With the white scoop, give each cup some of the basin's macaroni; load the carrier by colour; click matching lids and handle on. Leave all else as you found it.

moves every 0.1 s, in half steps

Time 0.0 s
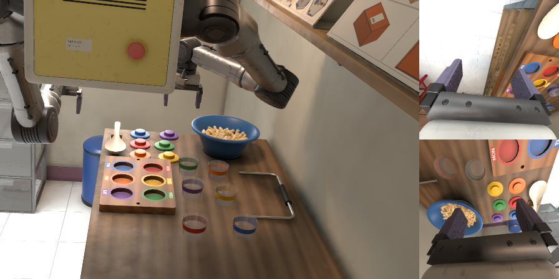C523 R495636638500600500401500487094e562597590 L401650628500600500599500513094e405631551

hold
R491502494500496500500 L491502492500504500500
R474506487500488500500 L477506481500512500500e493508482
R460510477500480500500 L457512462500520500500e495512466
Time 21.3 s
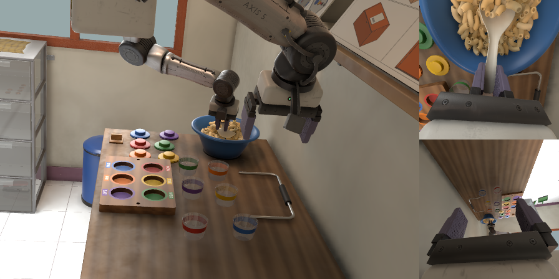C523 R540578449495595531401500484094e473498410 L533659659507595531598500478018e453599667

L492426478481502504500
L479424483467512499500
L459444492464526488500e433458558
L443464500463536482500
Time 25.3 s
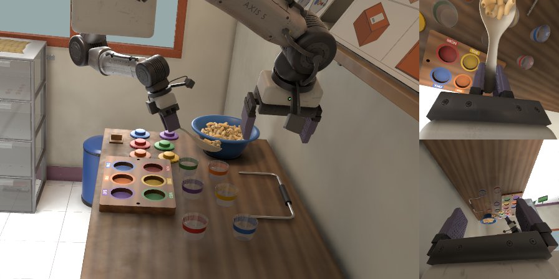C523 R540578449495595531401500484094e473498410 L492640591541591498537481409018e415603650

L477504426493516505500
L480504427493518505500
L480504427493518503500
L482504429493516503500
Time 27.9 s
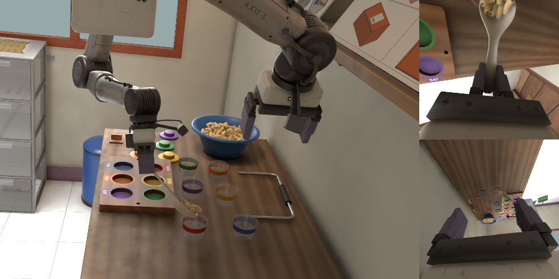C523 R540578449495595531401500484094e473498410 L480650539518593468505466406018e426613621

hold
L507502506494500509500
L516504510488500520500
L525502515485500525500
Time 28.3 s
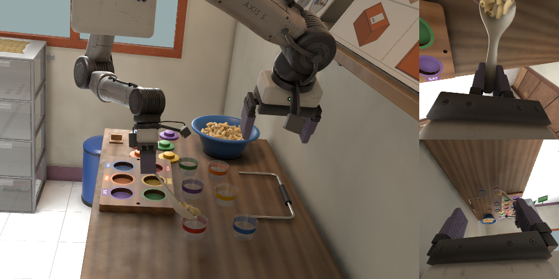C523 R540578449495595531401500484094e473498410 L482651540511592464507463408018e427613622

L529498518482500529500
L532490521481500531500
L538484522479500532500
L540482523476500536500
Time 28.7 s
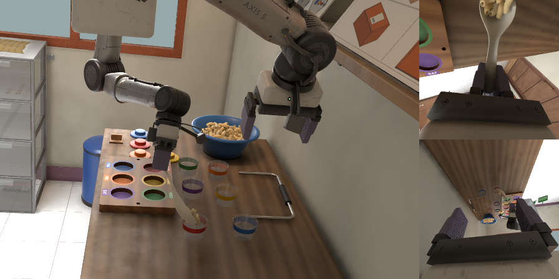C523 R540578449495595531401500484094e473498410 L488650544493588453516454413018e435614625

L540484525476500536500
L541490527479500534500
L541494527479500534500
L543496527478500536500
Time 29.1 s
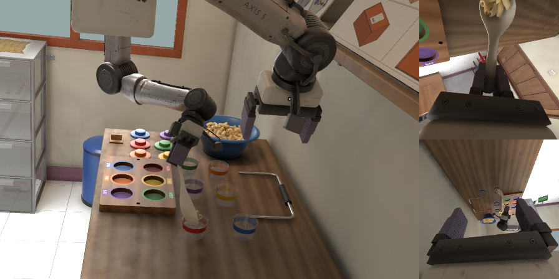C523 R540578449495595531401500484094e473498410 L498647550469571437531445422018e445614626

L545498528476500538500
L547502528476500538500
L545506528476500538500
L545512530476500538500
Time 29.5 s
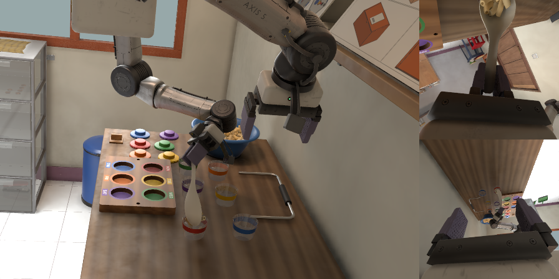C523 R540578449495595531401500484094e473498410 L508647556452547426547443433018e457614625

L545516528476500538500
L543520527476500538500
L540522525478500536500e577482485
L529520518484500529500e569480494
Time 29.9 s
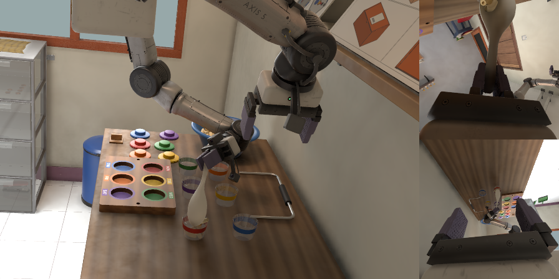C523 R540578449495595531401500484094e473498410 L517651562442517420563447443018e472611621

L520518514488500520500e553482492
L509512508494500511500e528490494
Le509496498
hold
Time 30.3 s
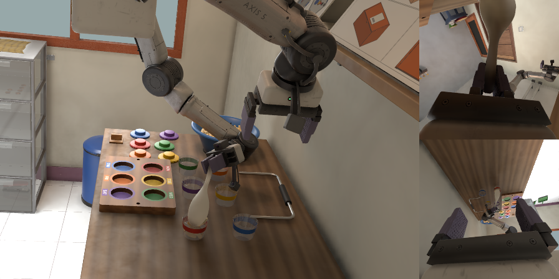C523 R540578449495595531401500484094e473498410 L520653564441507419568450446018e479608620

hold
hold
L500500500
hold
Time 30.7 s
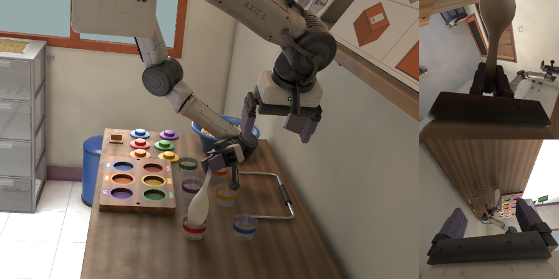C523 R540578449495595531401500484094e473498410 L520653564441507420568451446018e479608620

hold
L491486494506500491500
L480470486512500480500
L467460481519500469500
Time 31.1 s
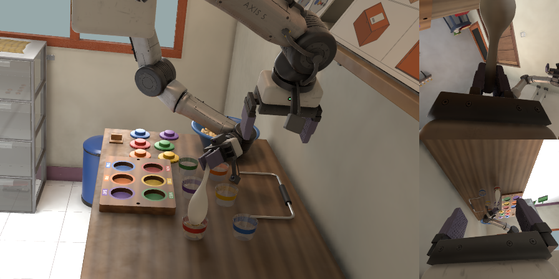C523 R540578449495595531401500484094e473498410 L517649562442519421563448442018e474610623

L460452475524500462500
L464452495521498466500
L476460528516496473500
L489472563512494480500
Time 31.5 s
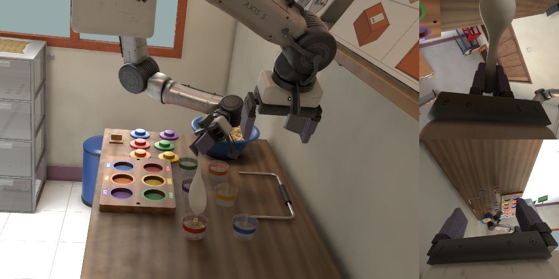C523 R540578449495595531401500484094e473498410 L510640564452544424551444435018e460612632

L498478581509494488500
L500480588508494491500
L500480588508494491500
L500482588508494489500
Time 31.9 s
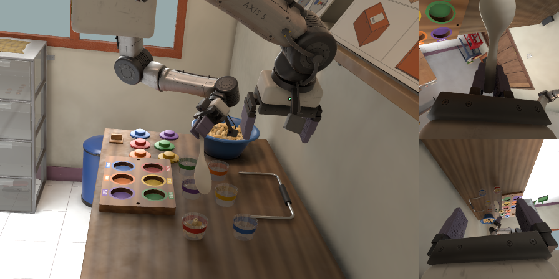C523 R540578449495595531401500484094e473498410 L510636583459552425550444434018e454610646

L500484588508494489500
L500484588508494489500
L501484586508494491500
L503484586508494491500
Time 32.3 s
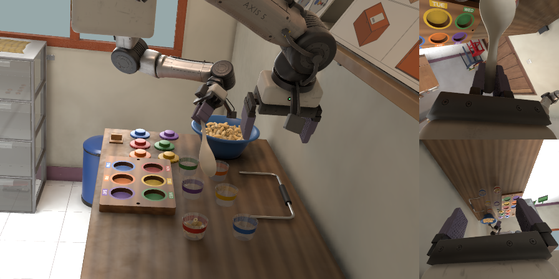C523 R540578449495595531401500484094e473498410 L510633600466559427549445433018e448604659

L503484586508494489500
L502486588508494489500
L501486586508492489500e473472541
L501486584508492491500
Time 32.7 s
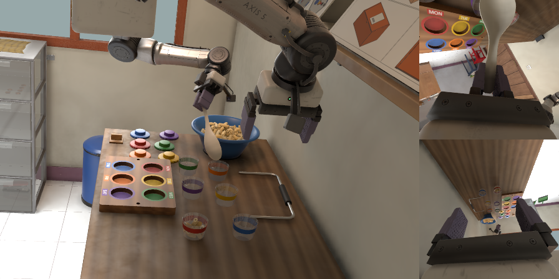C523 R540578449495595531401500484094e473498410 L511629621476567429548445432018e443598669

L501488584508494491500
L504488589508494489500
L502488588508494489500
L503488584510492492500
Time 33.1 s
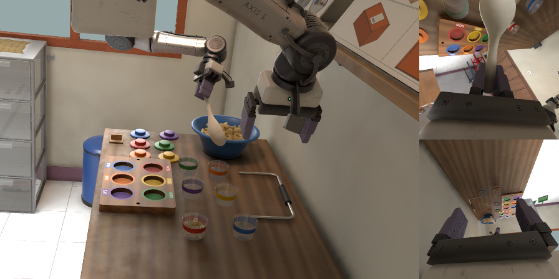C523 R540578449495595531401500484094e473498410 L511626640484572433547446431018e438591678

L505486583511492494500
L513484574513490505500
L522480562519484518500
L531478549525480528500
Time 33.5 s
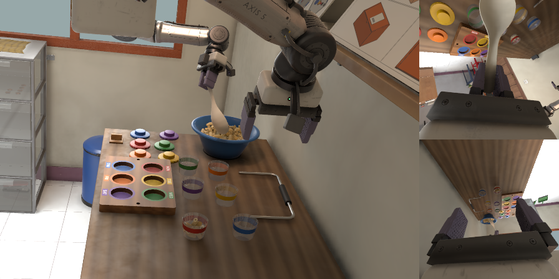C523 R540578449495595531401500484094e473498410 L515622655485579441558458430018e439584685

L536480544525480536500e563476523
L541486541525480538500e574466528
L544492542527478538500e576460526
L537498536522482531500e568464518
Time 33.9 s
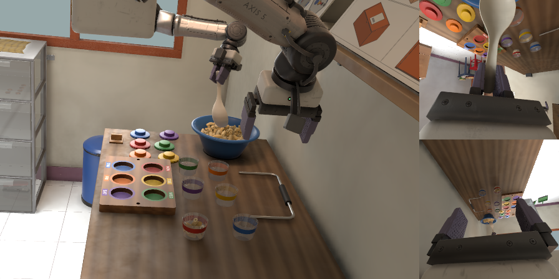C523 R540578449495595531401500484094e473498410 L522620663472583451574487434018e454578690

L527500526516488522500e551470512
L515502515509492514500e529480508
hold
hold
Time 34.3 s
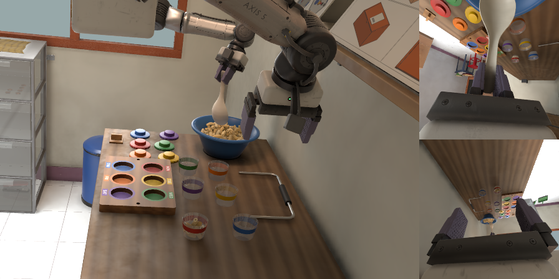C523 R540578449495595531401500484094e473498410 L526620667465583456579501439018e461573692

hold
hold
L500520502
L502542502498500502500
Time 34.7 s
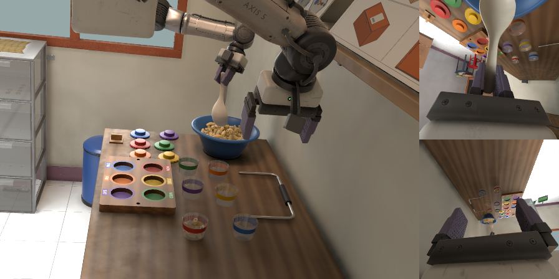C523 R540578449495595531401500484094e473498410 L526623667465583455579500439018e461574691

L502562500
L500570498
L493566493507500495500
L489556485515500489500
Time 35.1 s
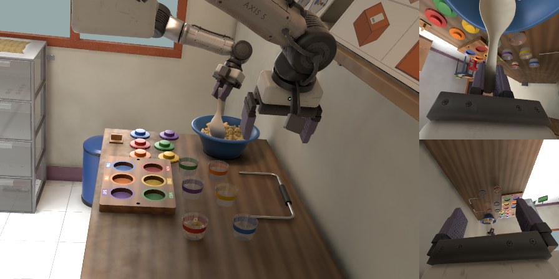C523 R540578449495595531401500484094e473498410 L526637666467584458579501439018e462579687

L486550481520500484500
L484550480522500482500
L484550480527500479500
L484548480532500476500
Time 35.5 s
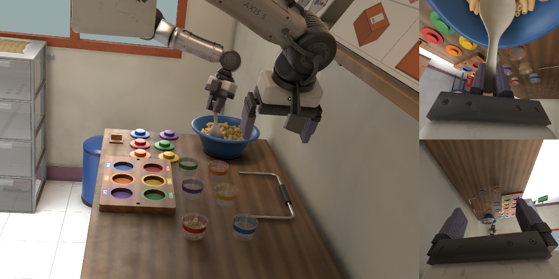C523 R540578449495595531401500484094e473498410 L522648662480595474579500439018e455581687

L485548483536500475500
L489548485536500473500
L497540495529500477500
L503530505522500482500
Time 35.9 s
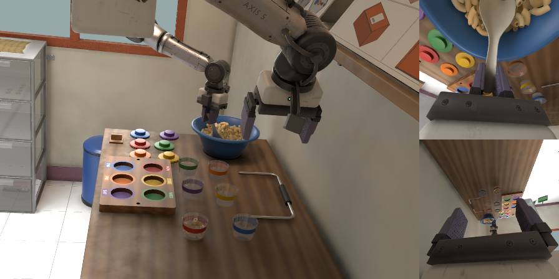C523 R540578449495595531401500484094e473498410 L521657660497600498579501439018e449584685

L511522515517500485500
L513520517517500487500
L514518519517500487500
L514514519517500487500
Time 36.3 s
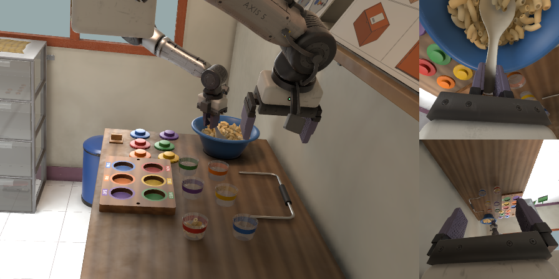C523 R540578449495595531401500484094e473498410 L523661663507599510579501439018e448586683

L509506514519500486500
L503498505522500482500
L499488496522500480500
L494478491519502486500
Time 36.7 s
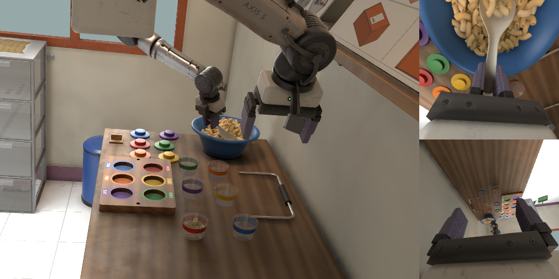C523 R540578449495595531401500484094e473498410 L524660663519595525579500439018e445587682

L489448485500502500500
L481424484481504512500
L469426500467514512500
L457444512460528506500
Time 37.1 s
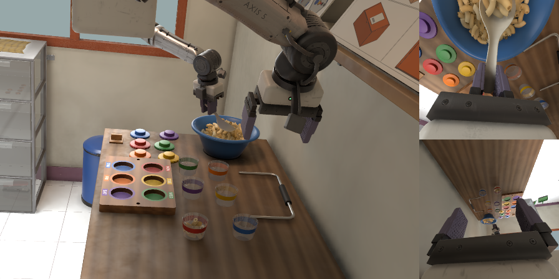C523 R540578449495595531401500484094e473498410 L518646662516598509574494433018e441580689

L448462522457536499500
L453472529456538495500
L458482536457538493500
L466486538460536494500
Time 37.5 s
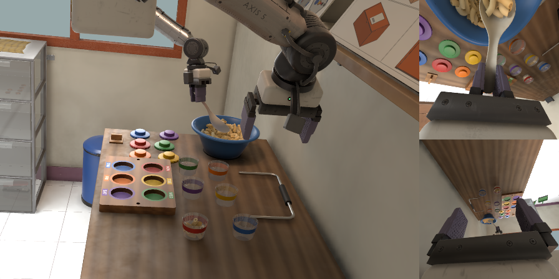C523 R540578449495595531401500484094e473498410 L508641668516595474553469421018e432560700

L477492532469528494500
L487496522478518496500
L494500511490510498500
L495500503498504498500
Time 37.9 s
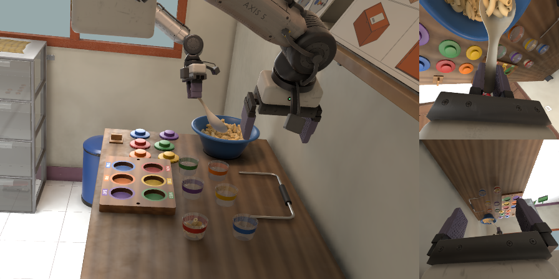C523 R540578449495595531401500484094e473498410 L506640672515590460542457420018e431555702

L492496488509498494500
L485494474521496486500
L479494465528496481500
L477494461531496478500
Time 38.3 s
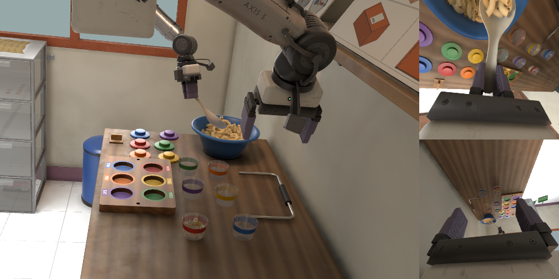C523 R540578449495595531401500484094e473498410 L503639668523593473540465415018e428551703

L480494459532496476500e464510488
L482496459534496472500e445546468
L483500462539494471500e425576446
L487502473534494474500e431574441
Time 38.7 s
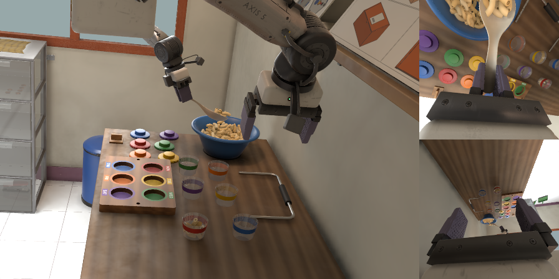C523 R540578449495595531401500484094e473498410 L498638658544590500538482409018e417559697

L493502482526494481500
L497502493517496489500
L498500498
hold
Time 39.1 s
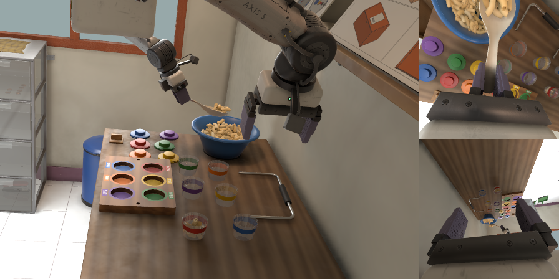C523 R540578449495595531401500484094e473498410 L498639656550586510539488409018e409567690

hold
hold
hold
L521504508
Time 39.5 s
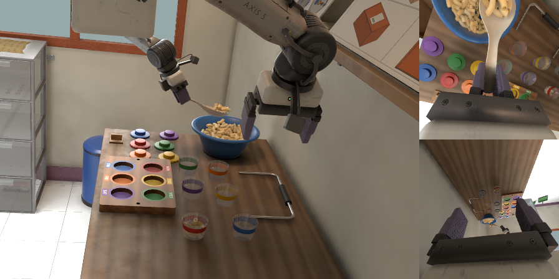C523 R540578449495595531401500484094e473498410 L498639657550586510539488409018e410567690

L532506513
L491496494
L445488478
L483498494
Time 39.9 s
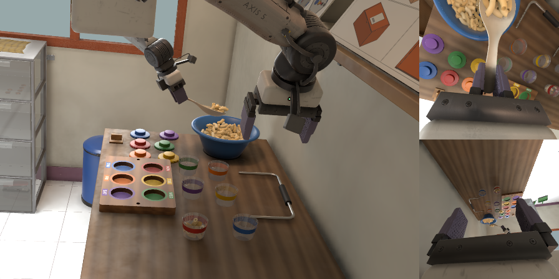C523 R539578449494595531401500484094e473498410 L494638655549586510539488409018e408566690

L545510518
L519500506
L451490482e473474503
L460496488e483482503
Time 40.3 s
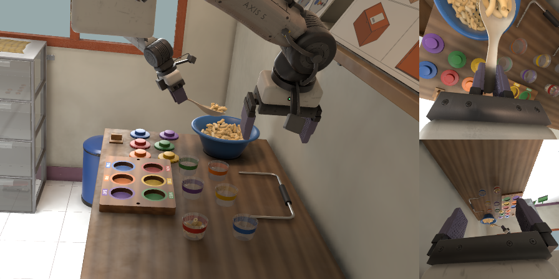C523 R540578449495595531401500484094e473498410 L495638655550586510539488409018e408566690

L517502506
L533502509
L509502504
hold
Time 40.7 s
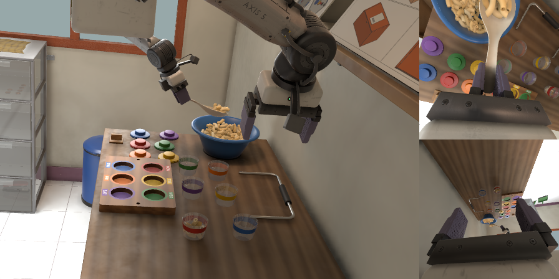C523 R540578449495595531401500484094e473498410 L497639656550586510539488409018e410567690

hold
hold
hold
L504500478
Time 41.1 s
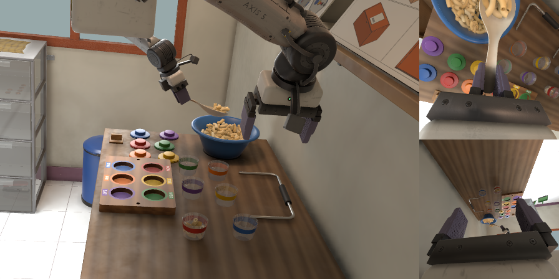C523 R540578449495595531401500484094e473498410 L498639656550586510539488409018e410567690

L509502455498500502500
L513502429496498501500
L514502411495498503500
L517502399493498503500
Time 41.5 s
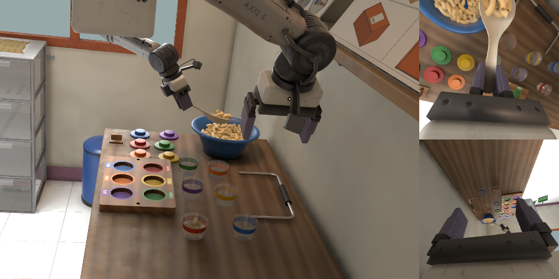C523 R540578449495595531401500484094e473498410 L500639640548587508540486410018e411579681

L519502398493500503500e524578433
L519502398493498505500e529574428
L519502398493498505500e530570423
L519504398493498503500
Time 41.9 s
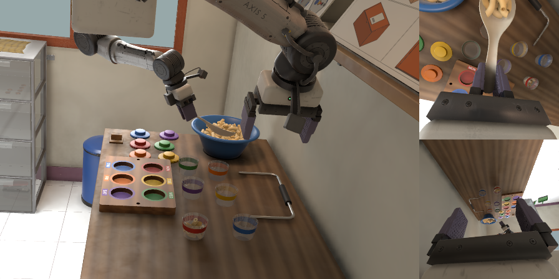C523 R540578449495595531401500484094e473498410 L504640617545589504542483411018e416596665

L517504399493498503500
L517502399493498505500
L519502400493498503500
L519502398493500503500e536538415
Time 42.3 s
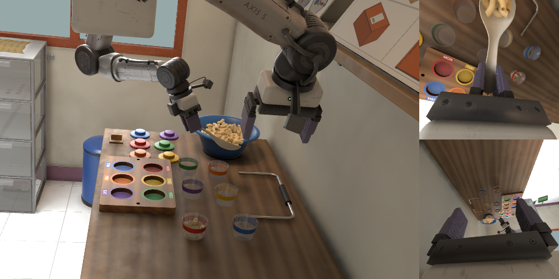C523 R540578449495595531401500484094e473498410 L508640595543590500544479413018e422607646

L517504397493500505500e537532418
L519502400493498505500e536526415
L519502400493498503500e534520413
L517504399493498503500e531516417
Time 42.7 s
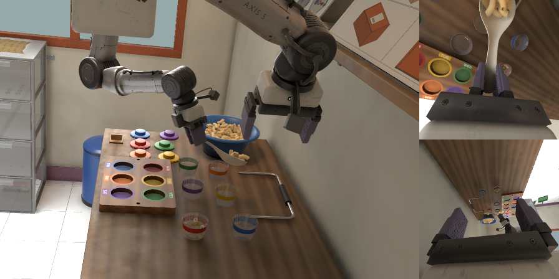C523 R540578449495595531401500484094e473498410 L512641573540591496545477414018e430613627

L516504403493498505500e531510419
L517506408493498505500e530506424
L514510411491498504500e526502432
L511514417491498504500
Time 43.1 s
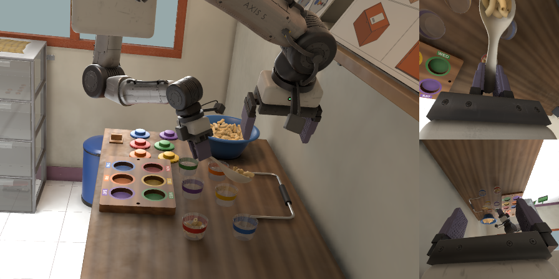C523 R540578449495595531401500484094e473498410 L516643553537593492548474416018e437615611

L512516423491500504500
L511518429491500504500
L510520433489498504500
L508520432489498506500
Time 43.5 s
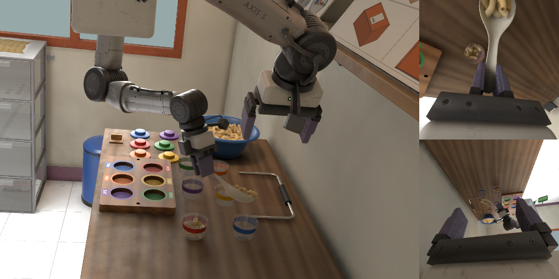C523 R540578449495595531401500484094e473498410 L518647538534593486550469419018e440614599

L507520434489500506500e524492462
L507516446491500504500e532496482
L505512464e533500499
L504506482498500502500e522500502
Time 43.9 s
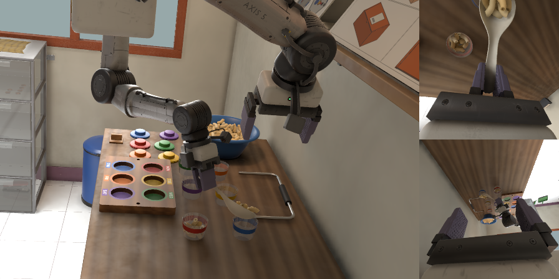C523 R540578449495595531401500484094e473498410 L519651527531593481551467420018e447613594

hold
hold
hold
hold
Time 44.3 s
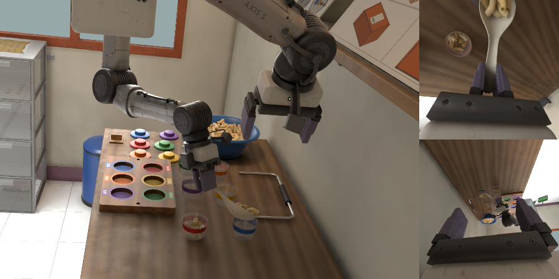C523 R540578449495595531401500484094e473498410 L519651527531593481551467421018e448613594

hold
L504502509491500504500
L509504518482500509500
L513502527475500513500
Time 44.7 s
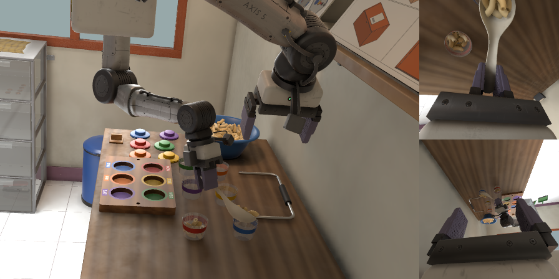C523 R540578449495595531401500484094e473498410 L520651530527592472553462424018e447613596

L514498530470498516500
L520490533466498517500
L521482537464500517500
L522482541463500519500
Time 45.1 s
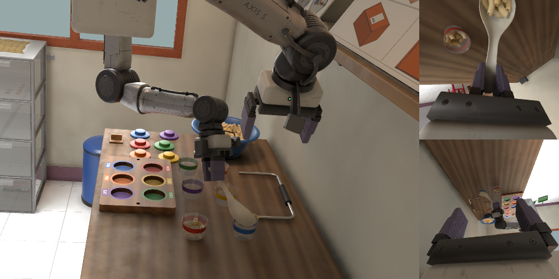C523 R540578449495595531401500484094e473498410 L524649537515585449559451435018e448614603

L522486543463500519500
L524490544463500519500
L524494544463500519500
L523496546461500521500
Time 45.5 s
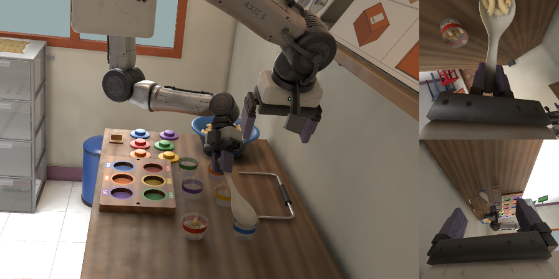C523 R540578449495595531401500484094e473498410 L530647547503569428567445450018e452615610

L523498546461500521500
L525504548461500521500
L527506546459500520500
L525510546459500522500
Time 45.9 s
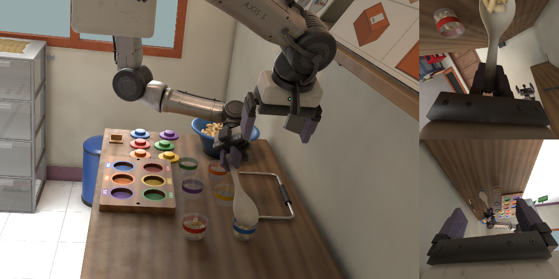C523 R540578449495595531401500484094e473498410 L535648557494544410576443467018e458614615

L525514546459500522500
L524520544461500521500
L522522541463500519500
L516520532470500516500
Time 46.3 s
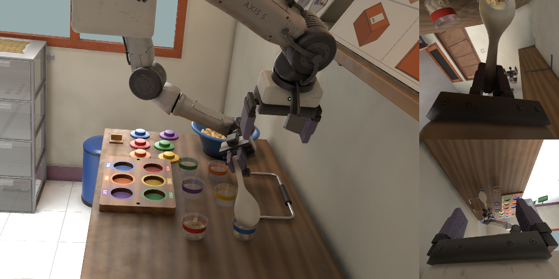C523 R540578449495595531401500484094e473498410 L540652567490515402584448483018e469612617

L510516520477500512500
L504508509489500506500
hold
hold
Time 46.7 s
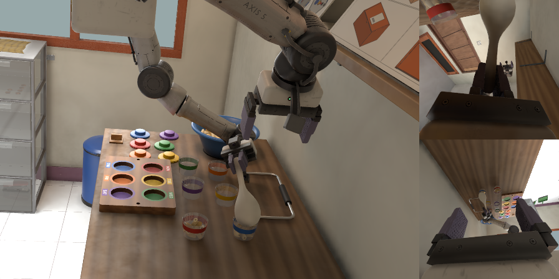C523 R540578449495595531401500484094e473498410 L541653568489507401586450487018e474610617

L500502500
hold
hold
hold
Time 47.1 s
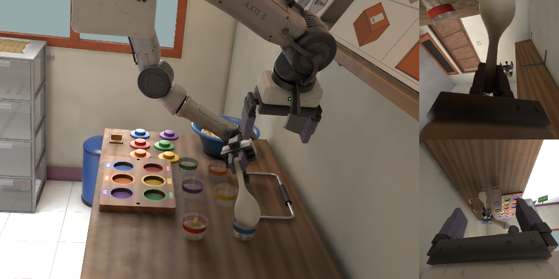C523 R540578449495595531401500484094e473498410 L541653569489507401586450487018e475610617

hold
hold
L494486489511500496500
L488470477525500489500
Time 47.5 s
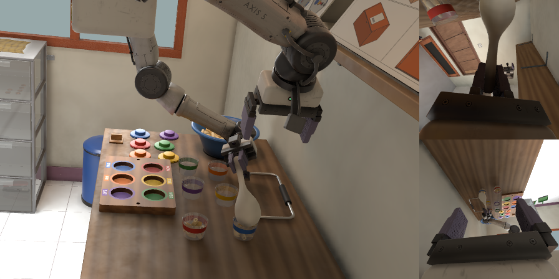C523 R540578449495595531401500484094e473498410 L540651567490514402585449484018e472611617

L479456463537500481500
L474448456541500478500
L475450485537496481500
L476460528527490487500
